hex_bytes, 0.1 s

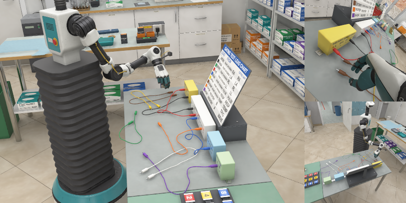R 33 911 2075, 8 100 3, 34 1 -94, 21, tips 15 29 125, 24 65 126, 6 65 126, -10 40 66, -21 39 60. Base. Camera 969, -3 44 90, 100 6 0

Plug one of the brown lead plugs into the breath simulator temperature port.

854818877800800800C70800800800800800800800800800800800800800800800800800800
